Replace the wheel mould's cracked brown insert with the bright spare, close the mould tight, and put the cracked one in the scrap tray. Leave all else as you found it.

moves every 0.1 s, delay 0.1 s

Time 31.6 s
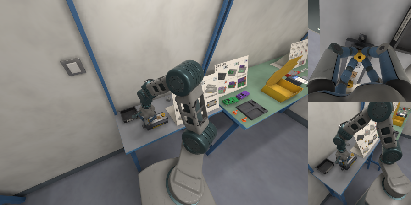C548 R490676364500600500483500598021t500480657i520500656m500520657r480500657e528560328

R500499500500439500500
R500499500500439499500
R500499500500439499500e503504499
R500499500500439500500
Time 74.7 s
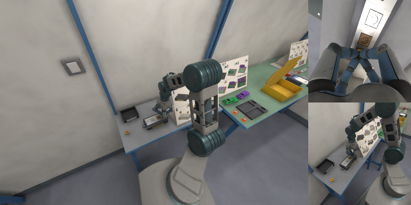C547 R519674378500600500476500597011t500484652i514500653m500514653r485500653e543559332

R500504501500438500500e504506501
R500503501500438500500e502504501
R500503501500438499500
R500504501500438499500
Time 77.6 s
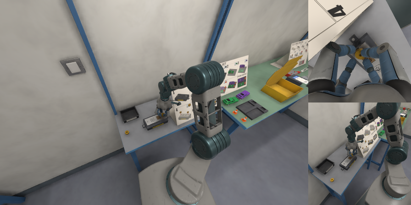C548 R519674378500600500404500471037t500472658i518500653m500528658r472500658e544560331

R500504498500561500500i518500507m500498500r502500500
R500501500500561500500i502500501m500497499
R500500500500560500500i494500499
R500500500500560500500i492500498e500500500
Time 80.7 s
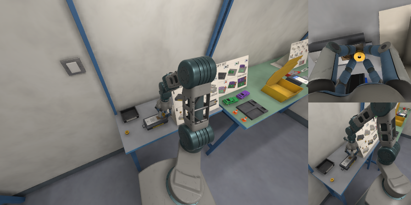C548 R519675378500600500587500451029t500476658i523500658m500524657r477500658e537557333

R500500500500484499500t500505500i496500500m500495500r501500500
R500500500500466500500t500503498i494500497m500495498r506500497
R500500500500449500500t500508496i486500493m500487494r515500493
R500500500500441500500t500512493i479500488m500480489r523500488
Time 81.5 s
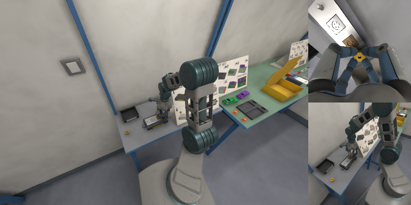C548 R519675378501600500566499575021t500480656i520500657m500521657r480500657e539558332

R500499501500439500500
R500498501500440500500
R500499501500440500500
R500499501500439500500
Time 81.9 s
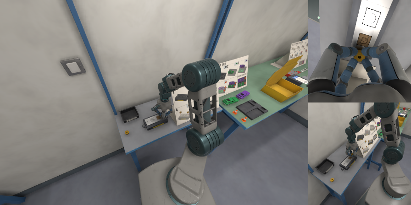C548 R519676378501600500484500599021t500480656i520500657m500521657r480500657e542559332

R500498501500439500500
R500498501499440500500
R500498501500440500500
R500498501500439500500
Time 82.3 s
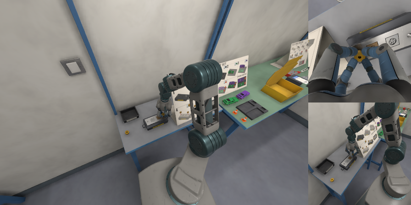C548 R519675378500600500413500549021t500480656i520500657m500521657r480500657e543560332

R499497501500439500500
R499496501500440500500
R499496501500440500500e505503496
R499496501501439500500
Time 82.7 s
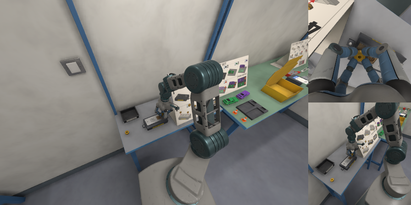C548 R519675378500600499407500464021t500480656i520500657m500521657r480500657e544561331

R499495500501443500500
R499495500500464500500
R499496500500486500500
hold
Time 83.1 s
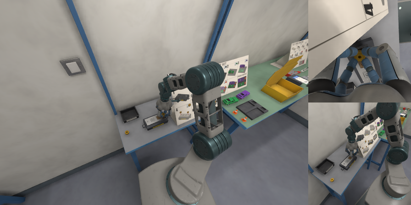C548 R519675378500600500440500420021t500480656i520500657m500521657r480500657e545561331

hold
R500500500500500500500
hold
hold
hold
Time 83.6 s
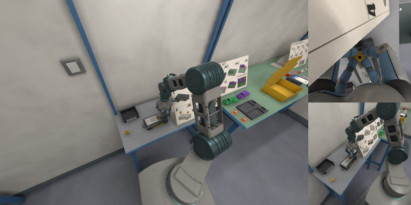C548 R519675378500600500440500420021t500480656i520500657m500521657r480500657e545561331

R500500500
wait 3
Rt500511495i480500490
R500497500500501500500t500505498i490500496m500490496r511500495
R499495500500504500500t500499500i501500500m500501500r499500500
R499496500500511500500t500498500i502500500m500502500r498500500
R499496500500520500500t500497500i503500500m500504500r496500500
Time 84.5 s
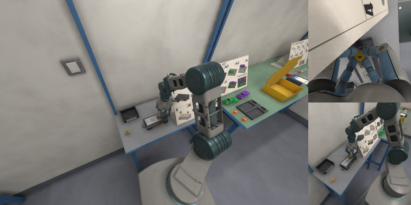C548 R519674378500600500434500425025t500478657i523500658m500523657r478500657e545561331

R500499500500534500500i502500499
R500501500500547500500m500502500
R500501500500554500500
R500500500500556500500t500499500i502500500r498500500
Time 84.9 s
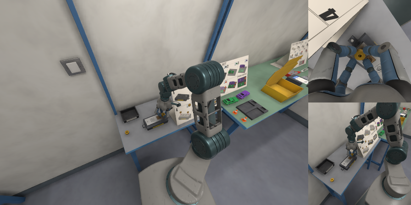C548 R519674378500600500403500478029t500476657i524500657m500525657r475500657e544560331

R501501500500556500500t500498500m500501500
R500501500500555500500
R500501500500555500500t500498501
R500500500500555500500m500501500
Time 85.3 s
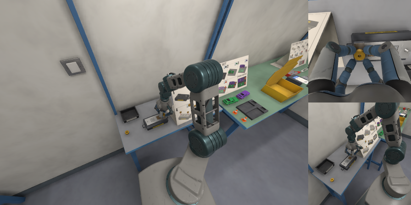C548 R519675378500600500417500556032t500474657i526500657m500526657r474500657e543559332

R500500500500555500500e500500500
R500501499500555500500
R501501499500555500500
R500501500500552500500i501500500
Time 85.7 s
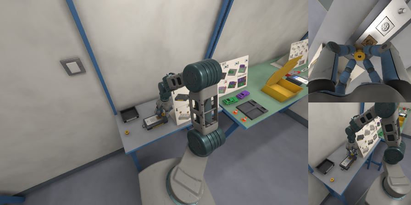C548 R519675378501600500483500599034t500474658i526500657m500526657r474500657e542559332

R500500501500533500500
hold
hold
hold
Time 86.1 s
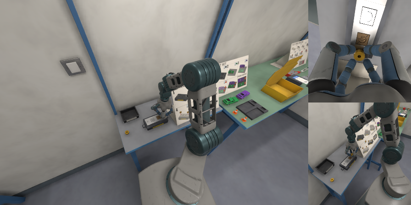C548 R519675378501600500512500599034t500474658i527500657m500526657r474500657e541559332

Rt500505500i496500500m500496500r505500500
R500500499500497500500
R500500499500492500500t500505500i496500500m500496500r505500500
R500500500500484500500t500504500i496500500m500496500r505500500
R500500500500468500500t500501500i496500500m500496500
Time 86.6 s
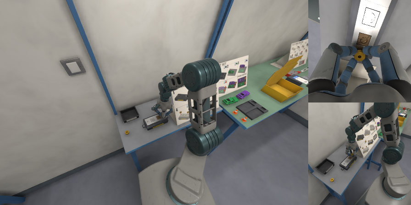C548 R519675378501600500500500600025t500478658i523500657m500523657r478500658e541559332

R499500500500452500500t500506497i493500497m500493497r508500496
R500500501500445500500t500511494i485500492m500485492r516500491
R500500501500444500500t500515492i480500489m500479488r522500487
R499500500500444500500i480500489
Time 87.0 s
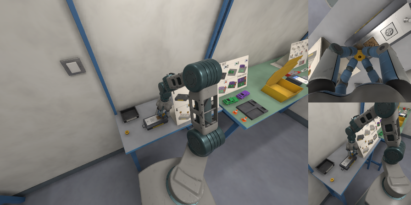C548 R519675378500600500432500573021t500480657i521500657m500520657r480500657e542559332

R499499500500444500500
R499499500500444500500
R500499500500444500500
R500498500500444500500
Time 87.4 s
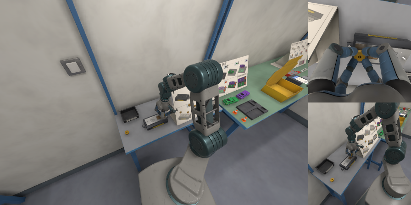C548 R519675378500600500400500500021t500480657i521500656m500520656r480500657e543560332

R500497500500444500500e505503497
R500497500500443500500
R500496500500447500500
R500496500500467500500
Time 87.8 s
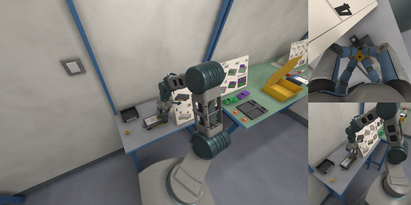C548 R519675378500600500431500427021t500480657i521500656m500520656r480500657e545561331

R500496500501488500500
hold
hold
R500500500500500500500
hold
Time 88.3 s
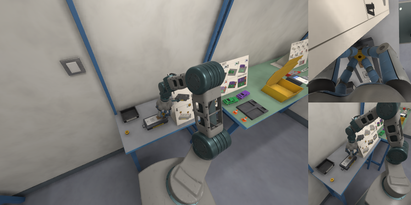C548 R519675378500600500439500420021t500480657i521500656m500520656r480500657e545561331

hold
hold
R500497500500501500500t500512494i483500491m500483491r518500490
R500496500500503500500t500505498i493500497m500493497r508500497
R500496500500510500500t500499500i501500500m500501500r499500500
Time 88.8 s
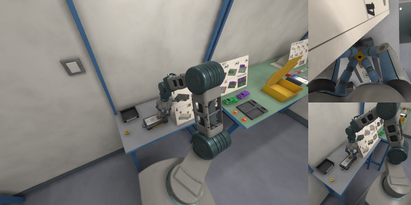C548 R519675378500600500439500421021t500480657i521500657m500521657r480500657e545561331

R500496500500520500500t500497500i503500500m500503500r497500500
R500497500500537500500t500496500i504500500m500504500r496500500
R500500500500552500500
R500502500500558500500t500497500m500502500r497500500
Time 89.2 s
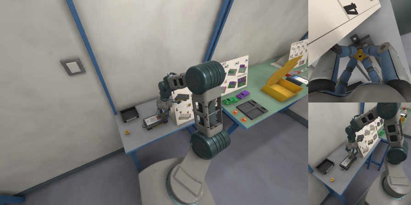C548 R519674378500600500412500452028t500476657i524500657m500524657r477500657e544560331

R500501499500560500500t500498500m500501500r498500500
R500500499500560500500i501500500m500501500r498500500
R500500499500560500500
R500501500500560500500
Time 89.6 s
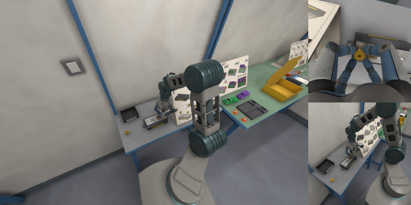C548 R519674378500600501407500537032t500474657i526500657m500526657r474500657e543559331

R500501500500560501500t500499500e500500501
R500500501500560501500
R501500500500560500500
R500501500500560500500m500501500
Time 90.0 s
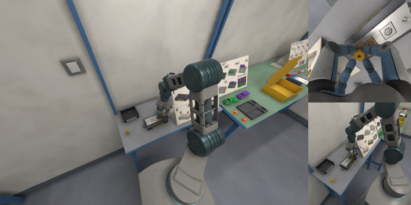C548 R519674378500600500469500595034t500473657i526500657m500526657r474500657e541558332

R499500500500560500500
R500500500500560501500
R500500500500560501500
R500501500500560500500
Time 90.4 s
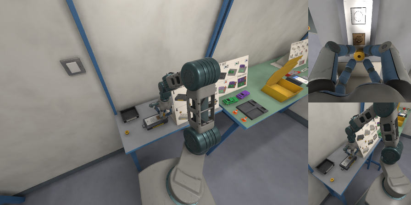C548 R519675378500600500554500584035t500473657i526500657m500527657r474500657e540557332

R500500500500560500500
R500500500500560500500e498499500
R500500500500560500500
R501501500500560500500
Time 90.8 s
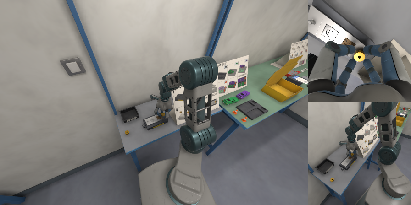C548 R519675378500600500599500511035t500473657i526500657m500527657r474500657e538557332

R500501500500556500500
R500500499500536500500
hold
hold
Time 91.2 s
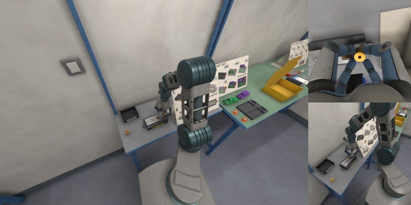C548 R519675378500600500586500449035t500473657i526500657m500527657r474500657e536556332

hold
Rt500504500i496500500m500496500r505500500
R500500500500499500500
R500500500500498500500t500504500
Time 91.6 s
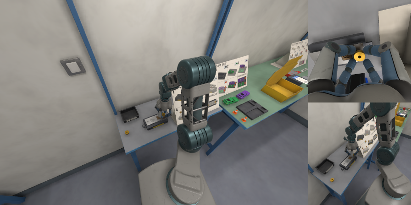C548 R519675378500600500586500449030t500476657i524500657m500525657r477500657e536556332

R499500500500497500500t500504500i496500500m500496500r504500500
R500500500500492500500t500504500i496500500m500496500r500500499
R500500501500483500500t500499500i499500500m500499500r501500499
R500500500500466500500t500505497i492500496m500492496r510500495
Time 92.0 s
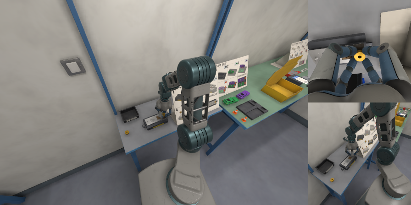C548 R519675378500600500592500461025t500478658i522500658m500523658r477500657e537556332

R500500500500450500500t500510494i484500491m500483491r519500491
R500500500500441500500t500514493i479500488m500478488r523500488
R500499501500439500500m500480489
R500499501500439500500
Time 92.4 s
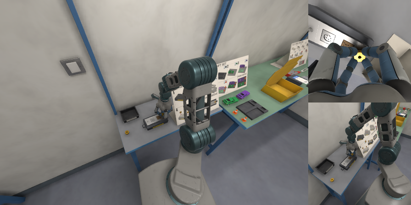C548 R519675378500600500592500539021t500480656i520500656m500521656r480500656e538557333

R500499501500440500500e508503499
R500499501500440500500m500481490
R500499501500439500500
R500499501500439500500
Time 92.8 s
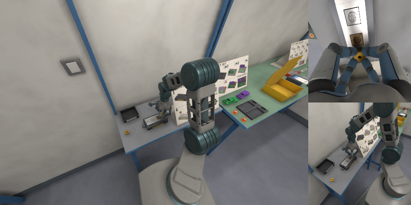C548 R519675378501600500527500596021t500480656i520500656m500520656r480500656e540558332

R500499501500440500500
R500499501500440500500
R500499501500440500500
R500499501500440500500
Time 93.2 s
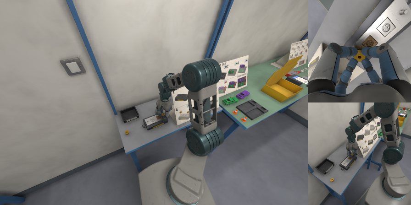C548 R519675378501600500443500582021t500480656i520500656m500520656r480500656e542559332

R499499501500439500500
R499498501500439500500
R499498501500439500500
R499497501500440500500
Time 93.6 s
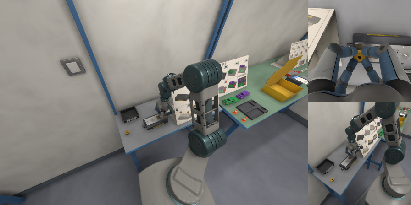C548 R519675378500600500400500507021t500480656i520500656m500520656r480500656e543560332

R499496500500440500500e506503496
R499496500500439500500
R500496500500443500500
R499496500500464500500
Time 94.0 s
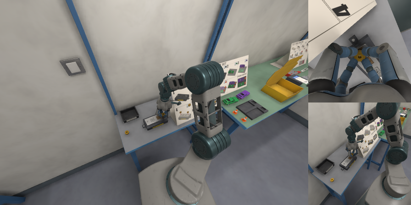C548 R519675378500600500431500428021t500480656i520500656m500521656r480500656e544561331

hold
hold
hold
R500500500500500500500
hold
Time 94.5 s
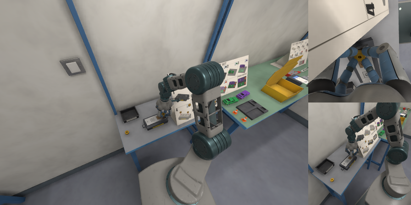C548 R519675378500600500439500420021t500480656i520500656m500521656r480500656e544561331

hold
hold
R500500500
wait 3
R500498500500501500500t500508496i486500493m501486493r516500492
R499496500500503500500t500502499i496500498m500496498r505500498
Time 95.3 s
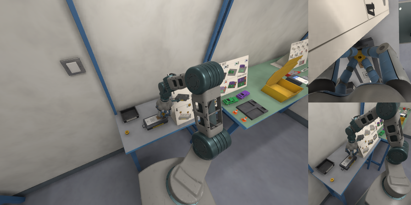C548 R519675378500600500439500421021t500480656i520500656m500521656r480500656e544561331

R499496500500510500500t500499500i501500500m500501500r499500500
R500496500501520500500t500497500i503500500m500503500r497500500
R500497500500536500500
R500499500500551500500
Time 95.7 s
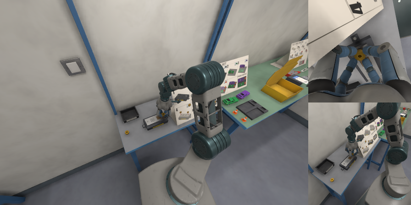C548 R519674378500600500418500443027t500477656i524500657m500523657r478500657e544560331

R500501500500559500500r498500500
R500501500500560500500t500498500i502500500m500502500r498500500
R500501500500560500500i501500500r498500500
R500501500500560500500t500499500
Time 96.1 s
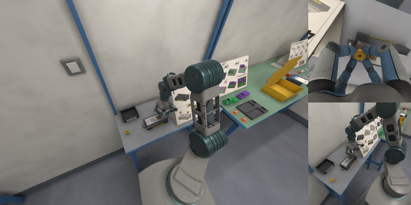C548 R519674378500600500403500526030t500475656i525500657m500525656r476500657e543559331

R500500500500560500500t500499501i501500501m500501501r498500501
R500500500500560500500t500499501m500501501
R500501500500560500500i501500501e500500501
R500500500500560501500i501500500
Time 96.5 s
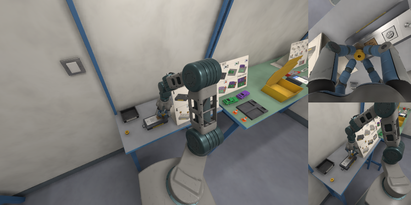C548 R519675378501600500459500591033t500474657i526500658m500526657r474500657e542559332

R501500499500560501500t500499501
R500501500500560500500
R499501500500560500500
R500500500500560500500
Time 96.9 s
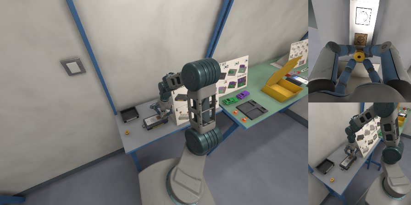C548 R519675378500600500544500590034t500473658i527500657m500526657r474500658e541558332

R501500500500560500500
R500500500500560500500
R500500500500560500500
R500500500500560500500
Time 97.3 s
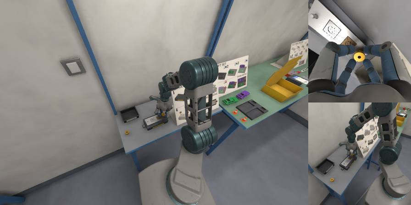C548 R519675378500600500597500522034t500473658i527500657m500526657r474500658e538557333

R500501500500560500500e497499499
R500501500500556500500
R501500500500536500500
hold
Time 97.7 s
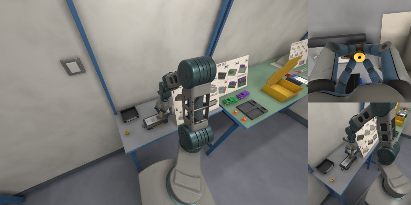C548 R519675378500600500587500450034t500473658i527500657m500526657r474500658e537557333

hold
hold
Rt500506500i495500500m500495500r505500500
R500500499500497499500
R500500499500492499500t500506499m500495500r505500500
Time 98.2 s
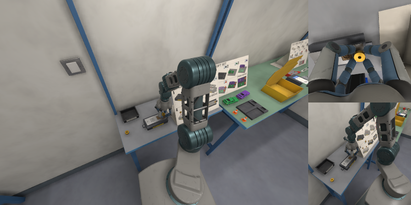C548 R519675378500600500586500449030t500476658i525500657m500524657r476500658e537556333

R499499500500483500500t500504499i495500500m500496500r504500500
R500499500500466500500t500505497i494500497m500493497r507500497
R500500500500449500500t500510495i486500493m500485492r514500492
R500500500500441500500t500514493i480500489m500478488r522500488
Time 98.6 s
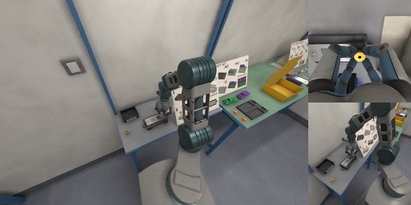C548 R519675378501600500599499484024t500479657i522500657m500522658r478500658e537557332

R500499500500440500500t500514493i479500489m500478488r522500488
R500499500500439500500i480500489r521500489
R500499500500439500500
R500499501499439500500
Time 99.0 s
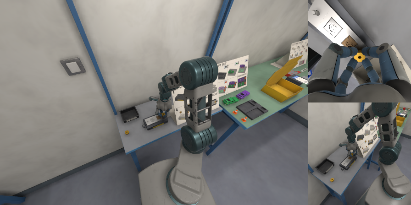C548 R519675378501600501574499567022t500480657i520500657m500521657r480500657e539557332

R500499501499440500500
R500499501500440500500e508503499
R500499500500439500500
R500499500500439500500
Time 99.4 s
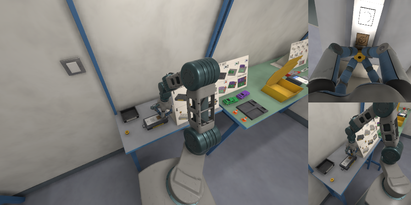C548 R519675378501600500495500600022t500480657i520500656m500521657r480500657e542559332

R500499501500439500500
R500499501500439500500
R500499501500440500500
R499498501500440500500
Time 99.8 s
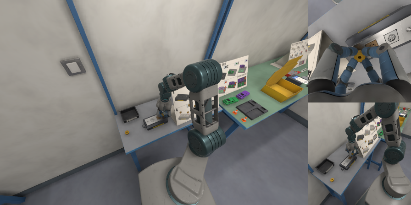C548 R519675378500600500419500558021t500480657i520500656m500521657r480500657e543560332

R499498501500439500500
R499497500500439500500
R499496500500439500500
R499496500500439500500
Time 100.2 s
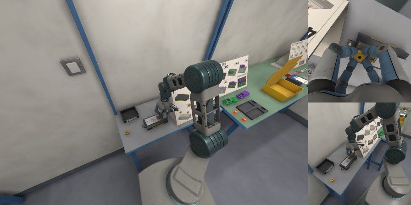C548 R519675378500600500403500474022t500480657i520500656m500521657r480500657e544560331

R499496500500444500500
R499496500501464500500
R499496500501486500500
hold
